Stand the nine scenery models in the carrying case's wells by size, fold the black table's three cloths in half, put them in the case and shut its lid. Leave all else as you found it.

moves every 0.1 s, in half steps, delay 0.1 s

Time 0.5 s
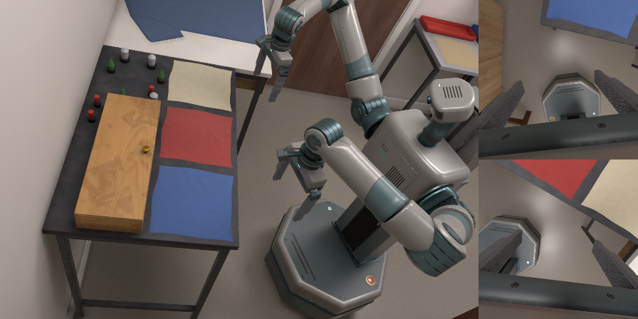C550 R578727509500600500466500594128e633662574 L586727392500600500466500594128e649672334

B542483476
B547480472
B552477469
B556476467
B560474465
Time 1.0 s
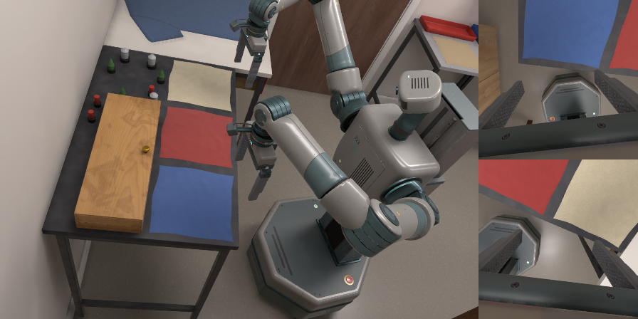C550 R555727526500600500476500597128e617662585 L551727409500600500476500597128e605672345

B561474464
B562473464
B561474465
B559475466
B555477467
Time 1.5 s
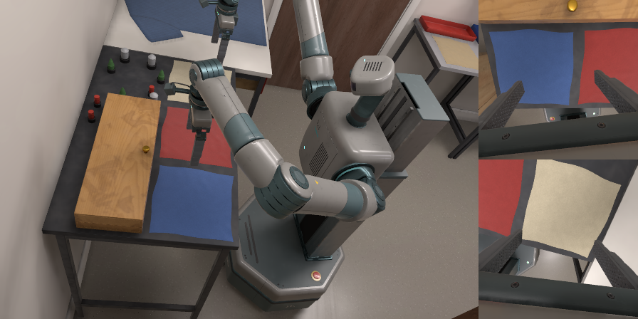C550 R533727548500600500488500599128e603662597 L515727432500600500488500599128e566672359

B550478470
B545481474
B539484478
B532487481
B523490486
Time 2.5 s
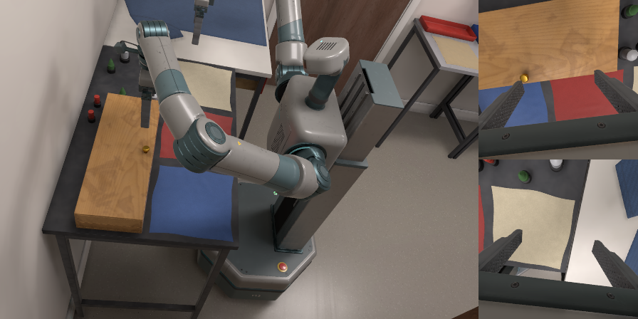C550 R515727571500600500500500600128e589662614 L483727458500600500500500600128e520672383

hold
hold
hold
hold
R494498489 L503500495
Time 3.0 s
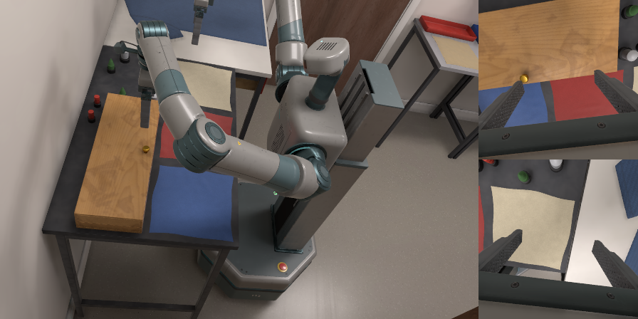C550 R514727571500600500500500600128e588662614 L483727459500600500500500600128e520672383

R482500478500500502492 L502500492500500500493
R467502462499500504500 L502504488
R455502450501500506492 L503504484500500500493
R442504435501500506500 L506506481
R432504424500500508492 L507506477500500500493
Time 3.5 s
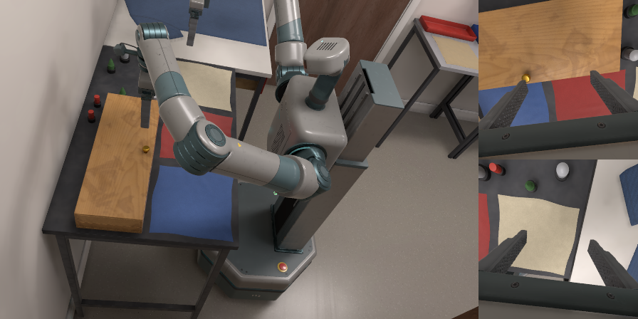C550 R509728566498600500500500600112e584659610 L483728457500600500500500600114e520673382

R424504414500500508500e415484449 L507508475
R420506412500500510492e408500454 L505508475500500500493
R419506411500500510500e402514461 L505508475
R420506412498500510492e402520459 L505508475500500500493
R421506410498500510500e400526459 L507508475
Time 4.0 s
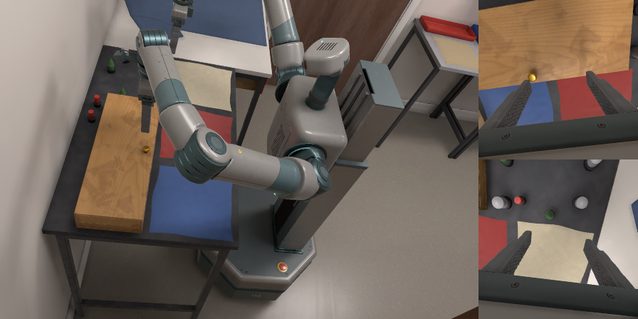C550 R493729549493600501500499600088e568656600 L484730452500600500500500600093e521674378

R421506410498500510492e404528453 L507508475500500500493
R421506410500500510500e402532451 L507508475
R419506411500500510492e408530444 L505508475500500500493
R418506413500500510500e415522437 L505506475
R422508416498500510494e417532440 L505506475500500500493
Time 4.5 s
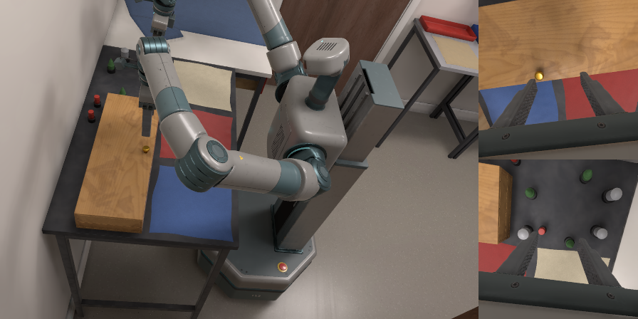C550 R476731531487599501500499600072e549661590 L485731448500600500500500600079e523675373

R437508431498500508500e423546457 L506506479
R455510452499500506500e433558478 L505504485
R466510468e440566492 L504502491
R473508474499500504500e442574496 L504500493
R475508472499498504500e433596496 L504502493
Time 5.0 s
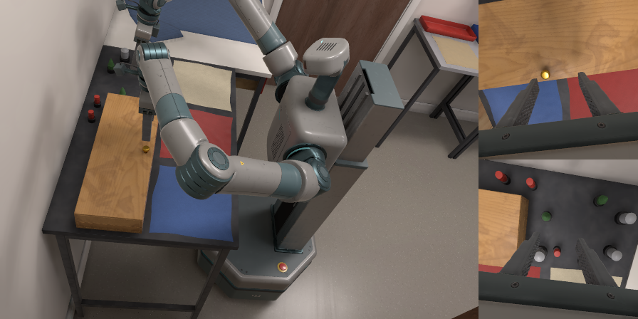C550 R465733519483599500500500600066e534669582 L485733444500600500500500600072e524676369

R477508475499498504494e427620495 L504502491500500500493
R483508484499500504500e442604496 L505504487
Re465570499 L504504482
R498500500 L505504485
hold
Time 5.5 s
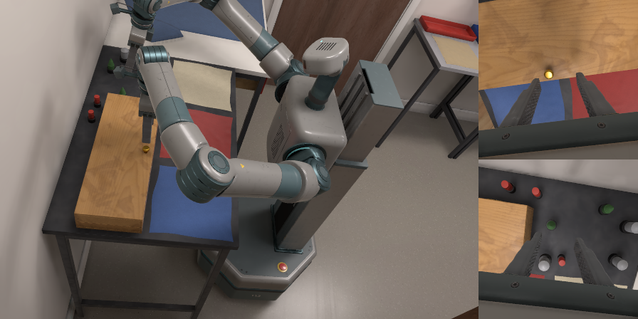C550 R461734516481598500500500600060e523688582 L486734442500600500500500600065e524677367

hold
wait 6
R504496499 L504496499
hold
hold
hold
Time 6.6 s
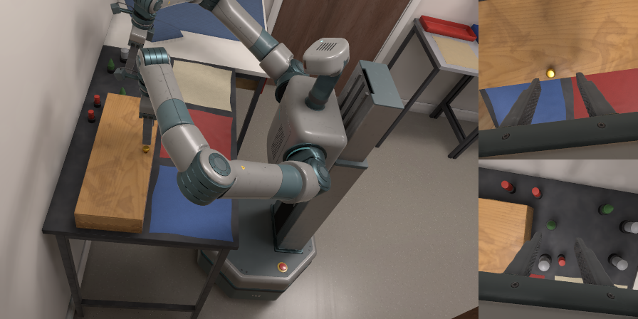C550 R461734516481598500500500600060e523689582 L486734441500600500500500600065e525677366

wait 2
R502496500
R504494503
R506490509502502500500
R507486514
R510480520504502503500e514482509
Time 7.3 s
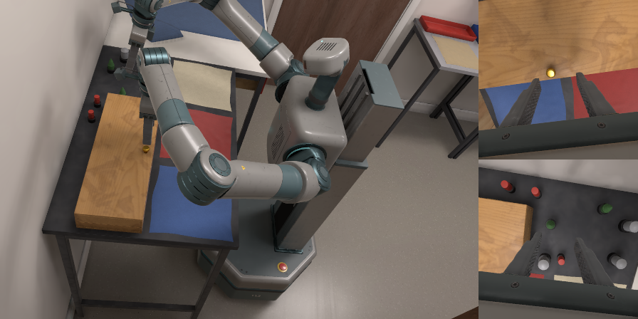C550 R461733517481598500500500600060e523688583 L486734441500600500500500600065e525677366

R513476527505504503500e520476512
R517470534505504505500e525470516
R520466539507506504500e527470518
R523462546507506504500e532466521
R526460550507506504500e536464522
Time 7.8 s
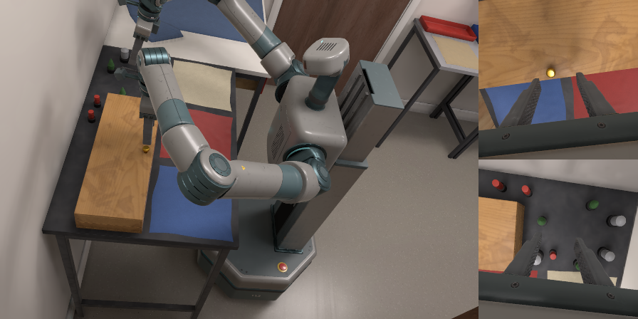C550 R464728523479598504503496600060e527683586 L486734441500600500500500600065e525677366

R531458556507508506500e545462528
R536454561507508506500e551460529
R541452566507510506500e557458532
R547450569507512504500e560458533
R552450572507512504500e566458534
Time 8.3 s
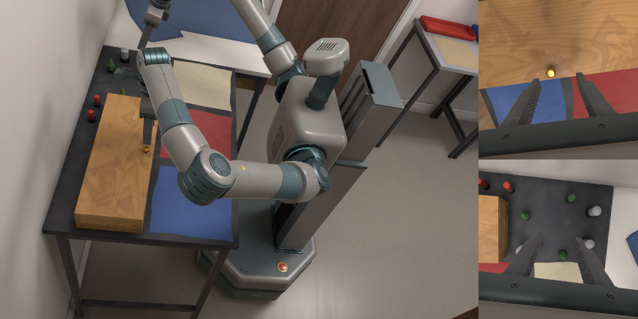C550 R470720535475596510509492599060e537675592 L486734441500600500500500600065e525677366

R556450575507512504500e570460535
R561452578507512504500e578464539
R567454578505514503500e582468540
R573458579504514503500e585472542
R578462578504516503500e589476543
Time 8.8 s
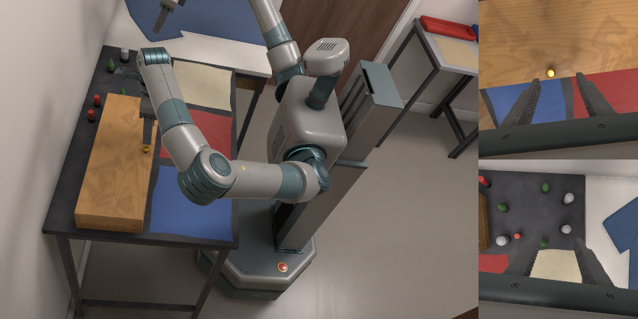C550 R483710552474595517519488597060e557666602 L486734441500600500500500600065e525677366

R582468577502514502500e591482544
R587472573500514502500e593488542
R590478570498514500500e595496543
R590484566496514499500e594502540
R591492562496514499500e592510540
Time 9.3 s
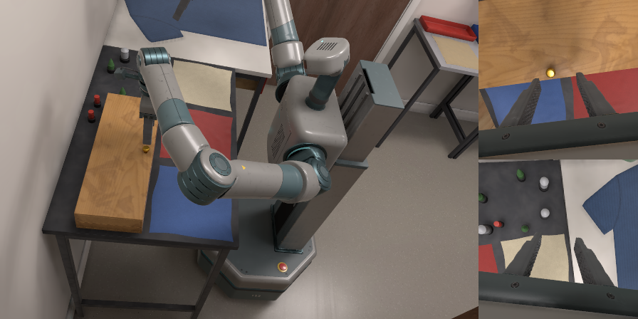C550 R499705566474595519528488595060e573664610 L486734441500600500500500600065e525677366

R592498558494512499500e591518542
R592504550492510498500e587524541
R591510544490510498500e584530540
R589516535490508498500e578536537
R586520530488506498500e572542536
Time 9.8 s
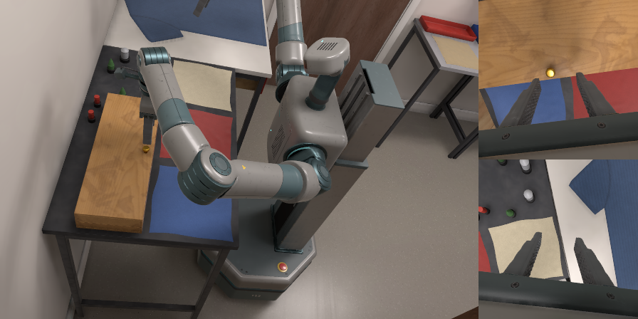C550 R517705577475596516535494593060e592668619 L486734441500600500500500600065e525677366

R581524523488504498500e567546532
R576528516487502495500e561550531
R574532509487502495500e553552530
R569534504487500495500e547556528
R564536497486498497500e540556525
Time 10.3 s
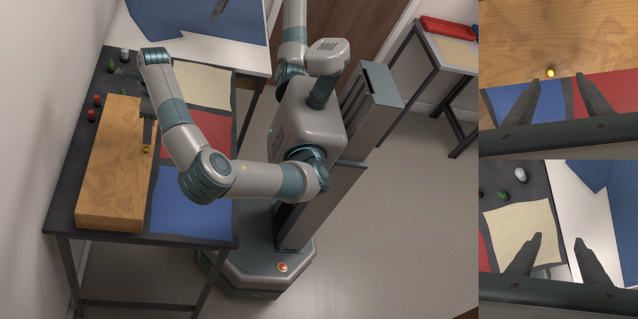C550 R532711582478597507537502593060e606678626 L486734441500600500500500600065e525677366

R559536492488496498500e534558523
R553536489489494496500e526556522
R550536486489492496500e520556521
R546536483489492496500e515554517
R541534480489490496500e511552517
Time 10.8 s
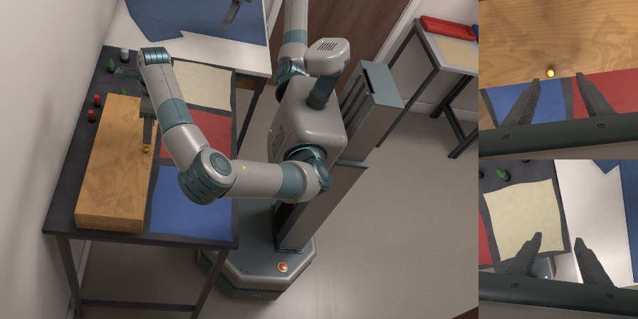C550 R543719580479598498534509594060e613691631 L486734441500600500500500600065e525677366

R537532479491490496500e505550515
R533528478493490496500e501544513
R531526478492490498500e498542510
R529524478494490499500e496540509
R525522479494490499500e494538509
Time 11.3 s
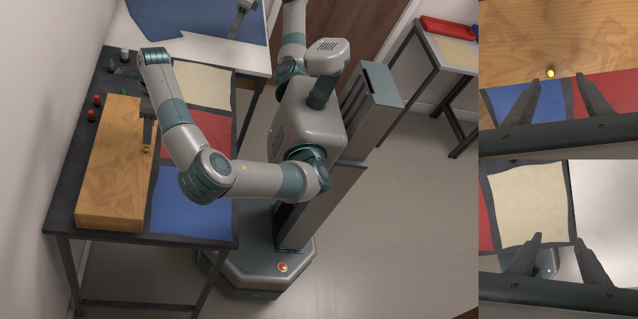C550 R550726577481598490528515595060e615701634 L486734441500600500500500600065e525677366

R523520480495490497500e492530507
R521518480496490497500e492526507
R518514481496492497500e491520504
R515512485498492500500e491522504
R513510486498494500500
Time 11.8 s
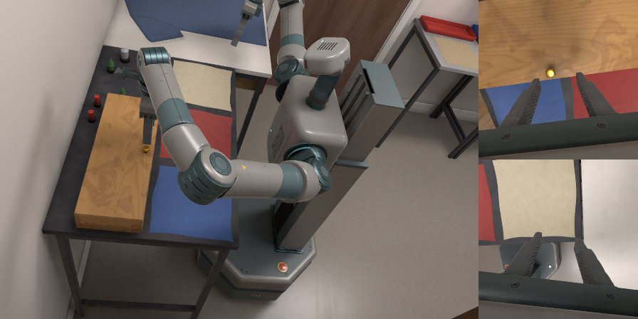C550 R554730573483598486522517596060e613708636 L486734441500600500500500600065e524677366

R510508490498494500500
R508506489
hold
hold
hold
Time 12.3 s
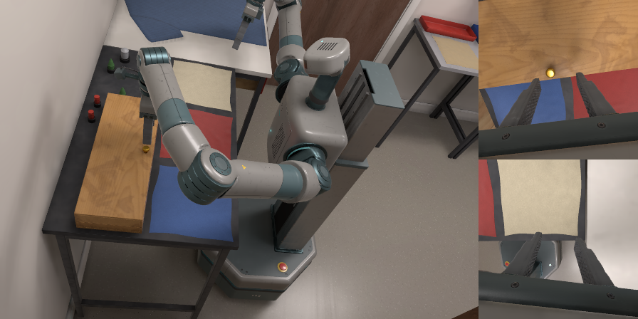C550 R555731571484598484519518597060e611711636 L486734441500600500500500600065e525677366

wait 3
R498500498498498500500e494506501
R491500496494498501500e491514502
R480502496492500500500
R473502494487500501500
R465502493485500501500e464538505
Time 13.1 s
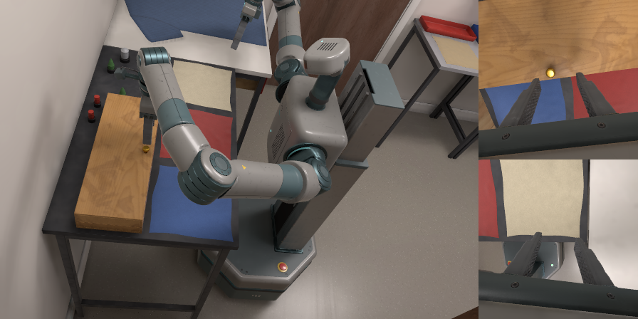C550 R553732571484597481518522596060e611713637 L486734441500600500500500600065e525677366

R455504489481498502500e452546504
R446506487481498502500e451544502
R438506483479496502500e441550498
R429508479480496500500e427550495 Le500498502
R420508473478494499500e416550492
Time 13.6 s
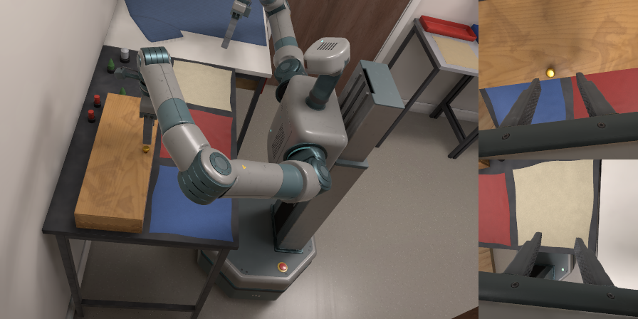C550 R543733569484593468516534593060e602721637 L486734441500600500500500600065e525677366

R409508465480494500500e404546488
R401506455480492500500e390542479
R397506448484492499500e385534474
R394504439486490497500e380522467
R392504430490488498500e378510460
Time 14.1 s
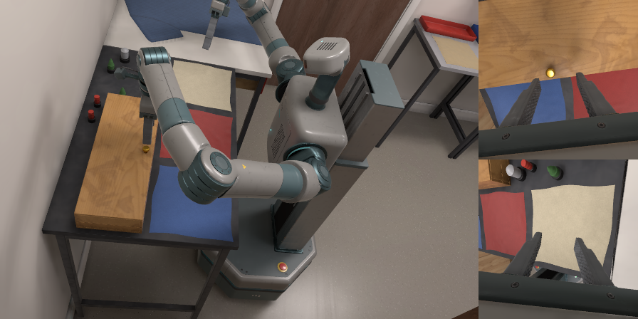C550 R522735560488588454512547587060e578731633 L486734441500600499500501600065e525677366

R392504422494488499500e375494451
R391502416500488498500e373484445
R394500410504490499500e374468437
R397500407510490500500e379458432 Le498504502
R401498406514490503500e387444425
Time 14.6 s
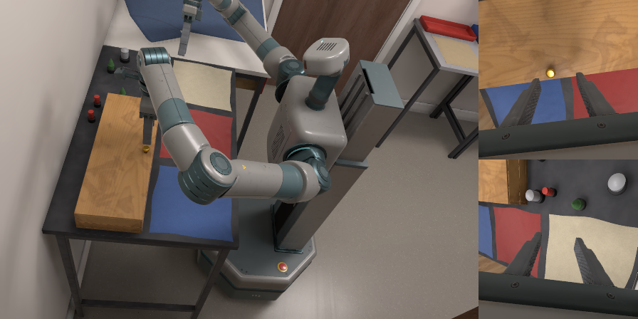C550 R502736545495588452506548587060e557729624 L486734441500600499500501600065e525677366

R407498407518492504500e398432423
R412494412522494505500e405428419
R417492417525496507500e415420417
R423490427527496510500e427416417
R428488434529498510500e440412418
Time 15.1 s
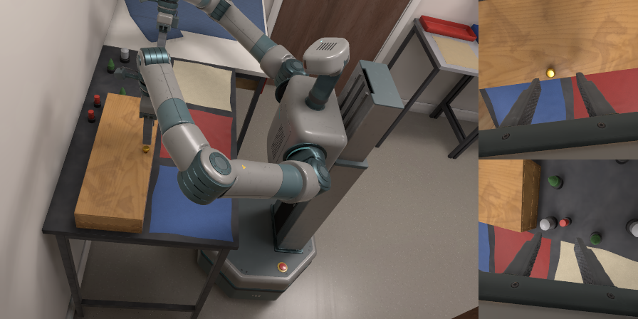C550 R483736527496593464501536593060e536716609 L486734441500600499500501600065e525677366

R434486445528500512500e449414420 L502498498
R438484454530500512500e459416422
R444482464528502514500e468420428
R450480473526502514500e477426434
R457480481524504513500e484434441
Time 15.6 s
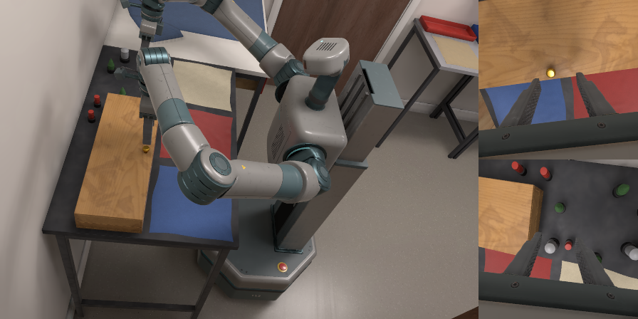C550 R469733517489598484498516599060e526698593 L486734441500600500500500600065e525677366

R462480486522502513500e487444446
R470480489518502510500e491452453
R477482493514502509500e492464461
R482486496511502506500e496474472
R490490498507502506500
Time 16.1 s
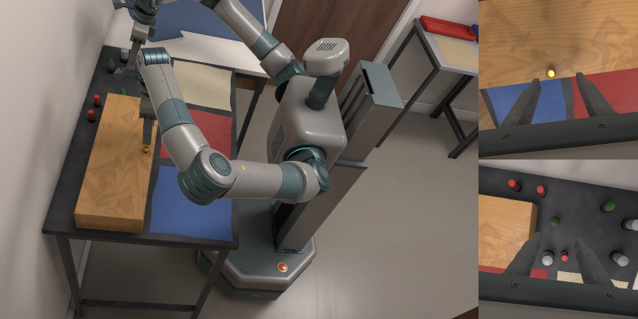C550 R462730515482598498499502600060e524687582 L486734441500600500500500600065e525677366

R496494499
hold
hold
R500498498500500500488
R493504492
R483512484500500502500
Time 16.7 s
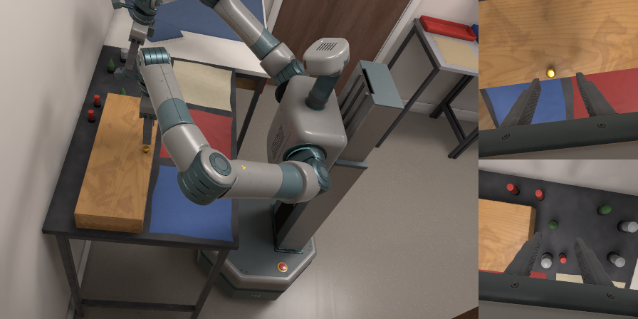C550 R461729515480598500500500600056e524684581 L486734441500600500500500600065e525677366

R467524473
R453532463499500504500
R440540455501500504500
R435544450501500506500
R435542451
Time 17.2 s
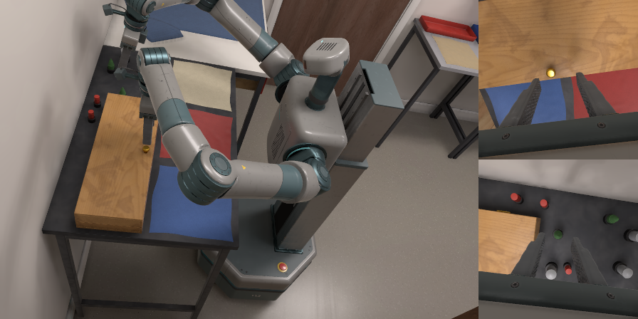C550 R452735508479598500500500600048e518688572 L486734441500600500500500600065e525677366

R440540455499500506500
R451532463
R460528469499500504500
R468520477
R477514481
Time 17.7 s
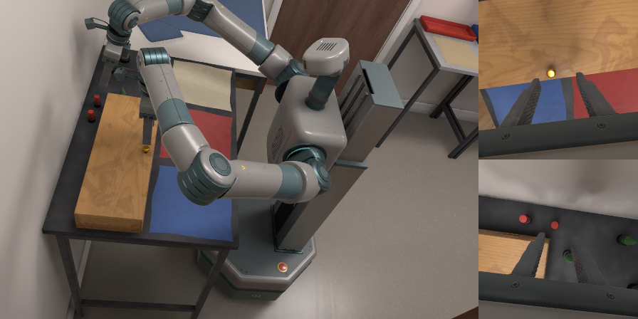C550 R442742500477597500500500600048e513691564 L486734441500600500500500600065e525677366

R488508489
R495502495500500502500
hold
hold
R500508500
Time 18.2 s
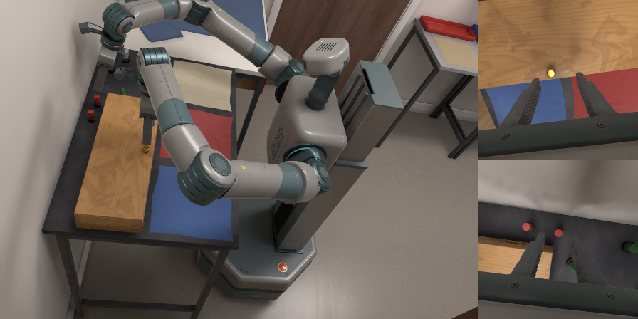C550 R439744498476597500500500600048e511693561 L486734441500600500500500600065e525677366

R498520502500500502496
R494536501
R491546502500500502494
R489552502
R491554502
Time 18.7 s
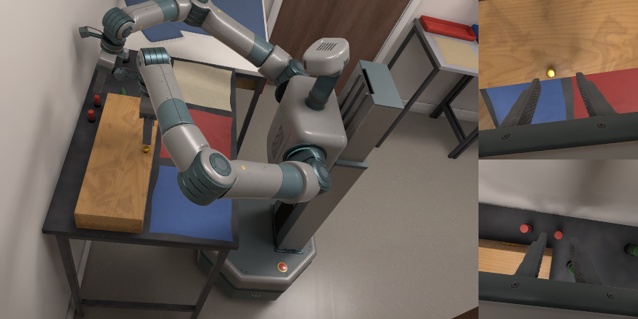C550 R437750498475597500500500600042e510697562 L486734441500600500500500600065e525677366

R493550503
R496546501
R500538500
R500530500e496516499
R502524500e496510497
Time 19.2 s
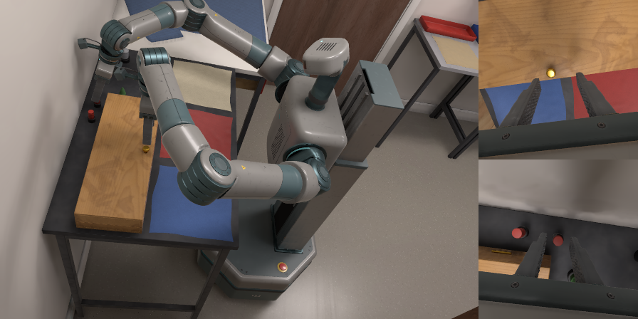C550 R436759498475597500500500600042e509701562 L486734441500600500500500600065e525677366

R502516500
R502510500
hold
hold
hold
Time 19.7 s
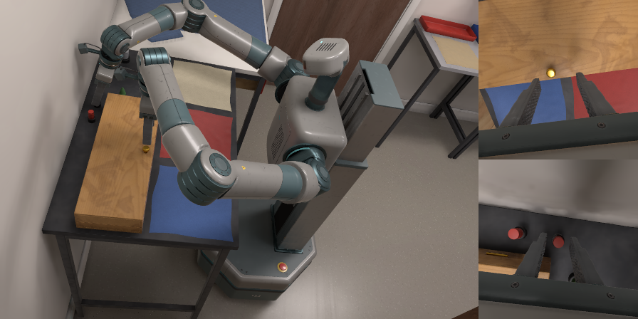C550 R436763498475597500500500600042e509702563 L486734441500600500500500600065e525677366

hold
R502498500500500500496
hold
hold
R502498500500500500496
hold
